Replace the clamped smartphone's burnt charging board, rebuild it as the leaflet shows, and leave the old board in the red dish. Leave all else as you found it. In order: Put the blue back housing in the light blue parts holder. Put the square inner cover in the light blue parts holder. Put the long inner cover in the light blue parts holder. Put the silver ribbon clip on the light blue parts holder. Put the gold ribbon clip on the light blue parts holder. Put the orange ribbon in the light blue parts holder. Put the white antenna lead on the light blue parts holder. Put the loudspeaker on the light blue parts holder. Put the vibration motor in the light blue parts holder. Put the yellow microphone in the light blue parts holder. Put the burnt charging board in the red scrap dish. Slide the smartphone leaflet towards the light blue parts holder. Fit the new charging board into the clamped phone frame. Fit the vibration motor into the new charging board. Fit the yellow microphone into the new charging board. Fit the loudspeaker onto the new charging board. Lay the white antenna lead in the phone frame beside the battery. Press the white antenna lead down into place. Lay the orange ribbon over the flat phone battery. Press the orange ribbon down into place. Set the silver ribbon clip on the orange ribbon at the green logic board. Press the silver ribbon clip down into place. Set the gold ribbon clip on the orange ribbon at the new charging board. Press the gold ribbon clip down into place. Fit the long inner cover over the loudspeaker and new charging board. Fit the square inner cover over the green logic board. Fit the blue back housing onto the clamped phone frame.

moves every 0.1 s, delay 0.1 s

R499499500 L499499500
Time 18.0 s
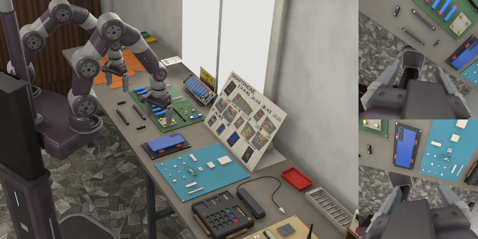C535 R486784652500600500579500439094e444673638 L434786721500600500580500440094e385684702

B500496495
B502487484
B503474469
B504462454
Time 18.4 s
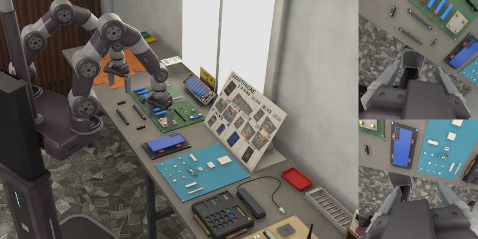C535 R488784647500600500577499437094e447673635 L439786718501600500578499437094e389684700

B504452443
L502499496 B504446435
B504443431
B504444432
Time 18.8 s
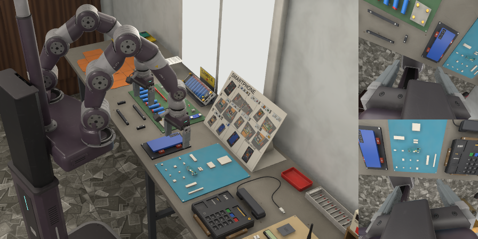C535 R507784612500600500564500424094e461673610 L471786690500600500565500424094e415684685

B504447436
B504454444
B504464456
B503475470
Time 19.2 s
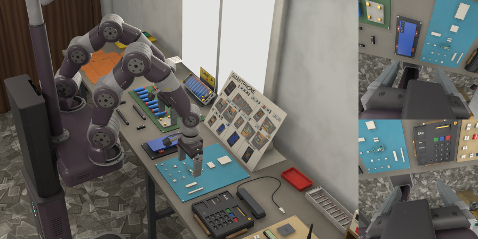C535 R517785573500600501549501413094e472673579 L496786657500600501550501413094e441684661

B501488485
hold
hold
hold
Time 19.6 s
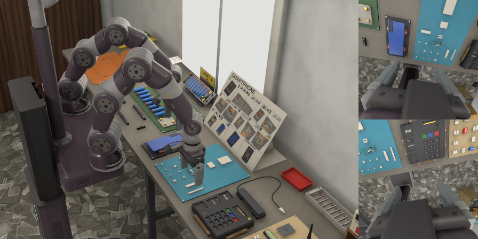C535 R517784566500600500546500411094e473673570 L500786651500600500546500411094e448684654

hold
hold
hold
hold
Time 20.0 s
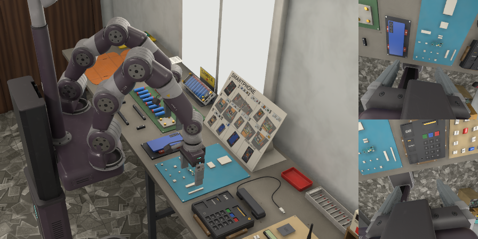C535 R518784565500600500546500411094e474673570 L501786650500600500546500411094e448684653

hold
hold
R497500507 L496499506
R496502514 L492499512
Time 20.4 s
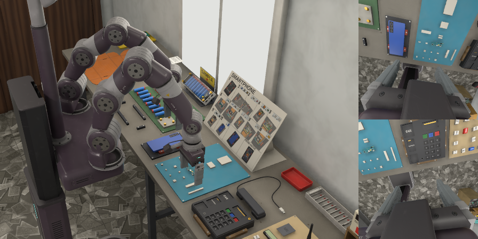C535 R517784566500600500546500411094e474673570 L500786651500600500546500411094e448684654

R493504526 L486499523
R490505537 L481499533
R488507545 L477499540
R487508549 L475499543
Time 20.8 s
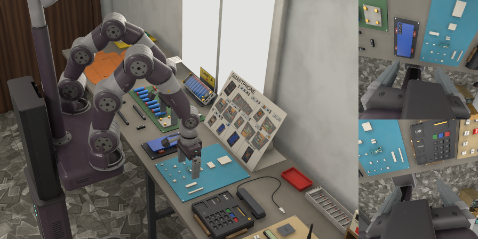C535 R515787579500600499546500411094e474673575 L494786662500600500546500411094e444682658

R486509550 L474499545
R487509550 L474499545
R487509551501499500500 L474499545
R487509551 L474499545
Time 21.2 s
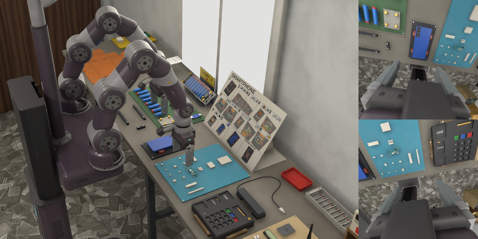C535 R509792604500600499546499411094e475676589 L482786684501600499546499411094e437678670

R487508551 L474499546
R487509550 L474499546
R487509550 L474500545
R488509551 L474500545
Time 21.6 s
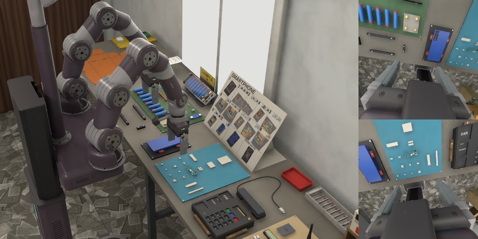C535 R504796627500600499546499411094e475681602 L471786705501600499546499411094e431678679

R488509551 L474499545
R488509551 L475499544
R487509550 L477499541
R488509550 L480499535
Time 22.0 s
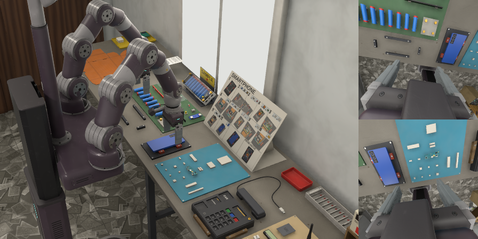C535 R499800647500600499546499411094e474686613 L462786722501600499546499411094e428679686

R488509550501499500500 L485499525
R488509549 L491499516
R489508545 L495498507
R491507540
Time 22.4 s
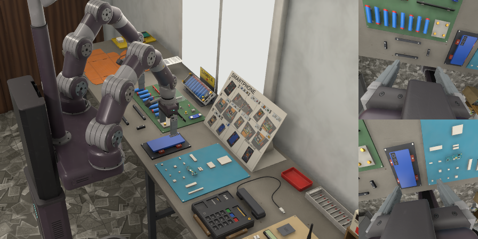C535 R494804671500600498547499412094e471698629 L456786733500600500546500411094e425681693

R493505529
R496502518
R498500508
R499500502
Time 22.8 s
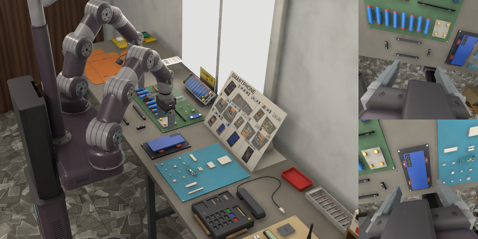C535 R492806680500600499547499412094e469703633 L456786732500600500546500411094e425681692

hold
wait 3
R500498498
R500498497 L500498497
hold
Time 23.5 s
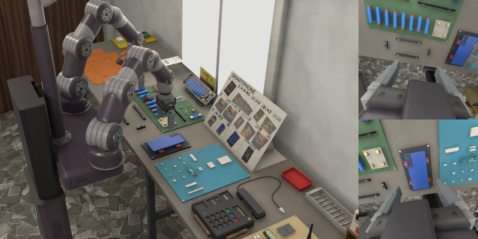C535 R492806680500600500547500412094e469703634 L456786733500600500546500411094e425681693

hold
R499499499 L499499499
hold
R499501499 L499501499
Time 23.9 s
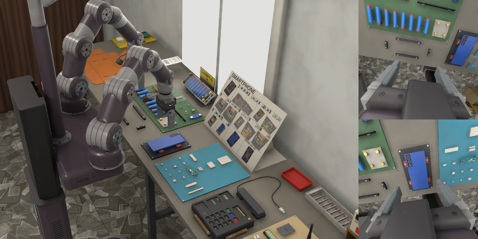C535 R492806680500600500547500412094e469703634 L456786732500600500546500411094e425681692

R500507499e501507501 L500506499e501508501
R500515498e501515501 L500514499e501515501
R500521498e501520501 L500521498e502520503
R500520499e500520501 L499520498e501519502
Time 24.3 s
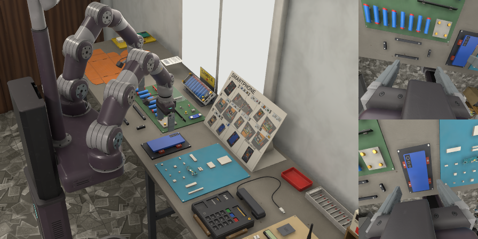C535 R492812680500600499547500412094e470708634 L456792732500600500546500411094e426686693

R499517499e500518500 L499517498e500518501
R499516499e500517500 L499516499e500518501
R500515499e500517500 L500515499e500517501
R500515499e500517500 L500515499e500517501
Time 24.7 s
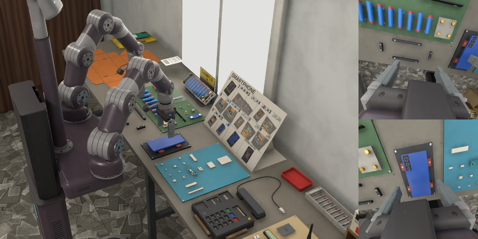C535 R492820680500600500547500412094e470716634 L456800732500600500546500411094e426694693

R500516499e500517500 L500516498e500517501
R499515499e500516500 L500515498e500517500
R499514498e500516499 L499514499e500516500
R499510498e499514498 L499510499e498515499
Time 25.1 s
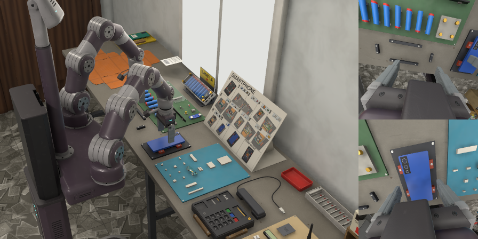C535 R492827680500600500547500412094e470722634 L456807732500600500546500411094e426700693

R500504499 Le498510498
hold
hold
hold
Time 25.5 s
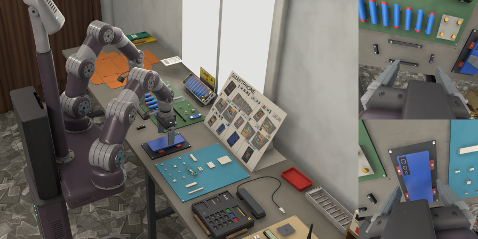C535 R492829680500600500547500412094e469725633 L456809732500600500546500411094e425704692

hold
R500502499
R500505499
R500506498501500500500
R500506498
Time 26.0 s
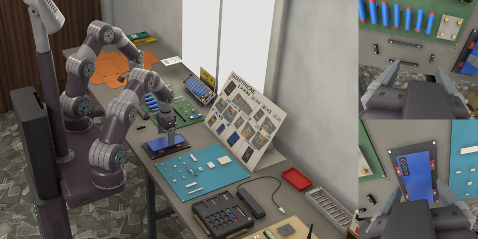C535 R492830680500600500547500412094e470727634 L456809732500600500546500411094e425703692

R500507499
R500508499
R499506499
R499504499
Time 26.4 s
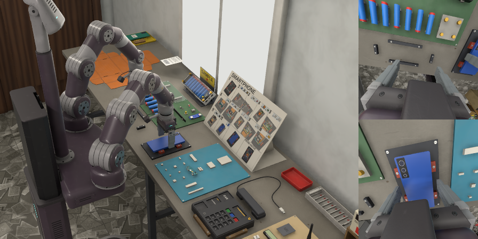C535 R492833680500600500547500412094e470728635 L456809732500600500546500411094e425703692

R500503499
hold
hold
hold
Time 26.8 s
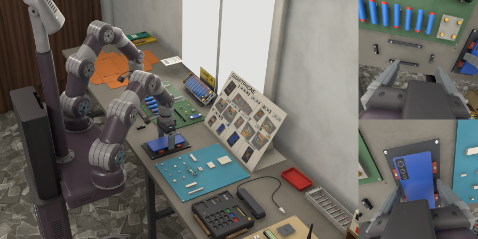C535 R492835680500600500547500412094e470729635 L456809732500600500546500411094e425703692

R499499498500500500460
R499499498500500500460
R500499498500500500460
R500499498500500500490
R500499498500500500490
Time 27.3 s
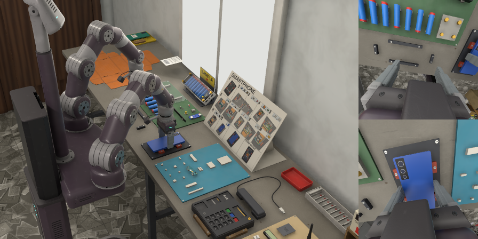C535 R492835680500600500547500412076e470729635 L456809732500600500546500411094e425703692

R500499498500500500490
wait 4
R500498499
R500497499
R500495499
R500492499
R500489499
R501484498
R505483495
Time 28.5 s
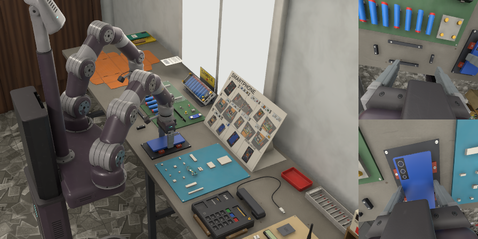C535 R492832680500600500547500412076e470727634 L456809732500600500546500411094e425703692

R514483494
R529488489
R541495483
R547499480
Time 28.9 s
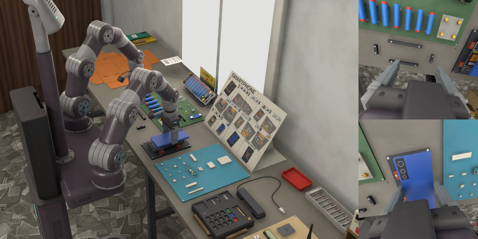C535 R499827677500600500547500412076e473725631 L456809732500600500546500411094e425704692

R548500479
R549500480
R548501480
R541509483
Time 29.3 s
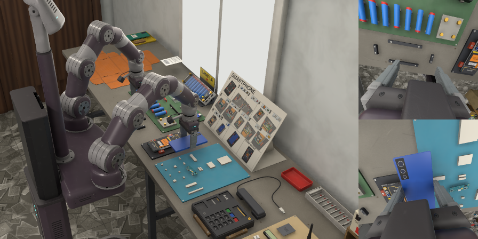C535 R520827669499600500547501412076e485728626 L456809732500600500546500411094e425703692

R532516487
R519517491
R508514495
R502508498
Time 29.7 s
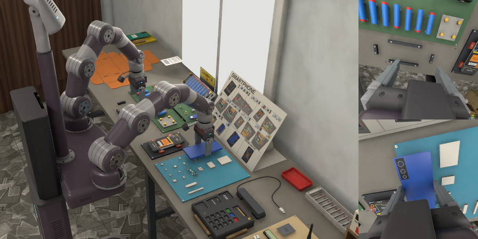C535 R535833663499600500547500412076e494737624 L456809732500600500546500411094e425703692

hold
hold
hold
hold
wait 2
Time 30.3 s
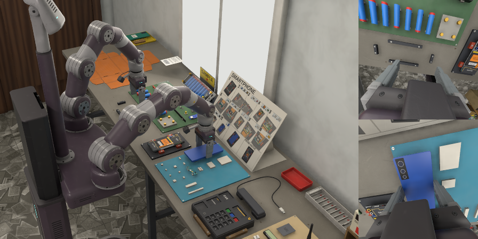C535 R535835663500600500547500412076e494737624 L456809732500600500546500411094e425703692

R499504499
R499508498
R500508498
R500505499
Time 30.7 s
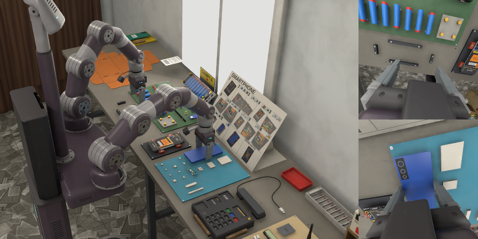C535 R535837662500600500547500412076e494739624 L456809732500600500546500411094e425703692

R499503499
R499503499
hold
hold
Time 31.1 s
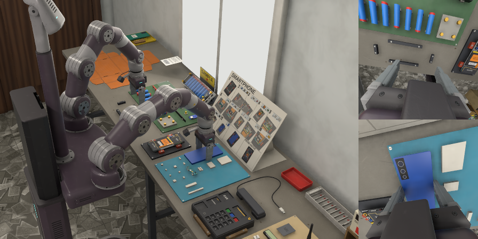C535 R535838663500600500547500412076e495740624 L456809732500600500546500411094e425703692

hold
R499501498500500500510
R499498498500500500507
R500492499
R500487499
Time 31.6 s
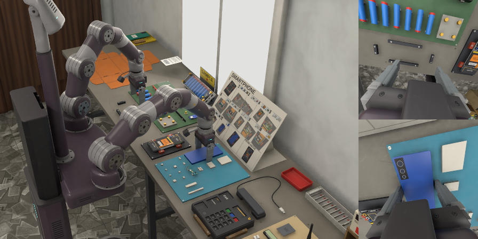C535 R535838663500600500547500412083e495739624 L456809732500600500546500411094e425704692

R499490499
hold
hold
hold
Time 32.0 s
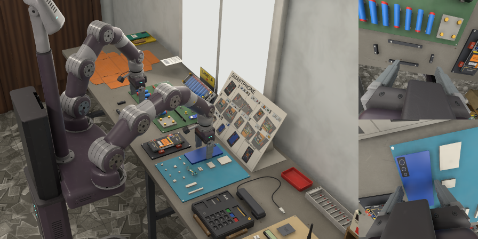C535 R535835663500600500547500412083e494738624 L456809732500600500546500411094e425703692

R500493499500500500477
R499487499500499500500
R493482503500491500500
R487481507500481500500
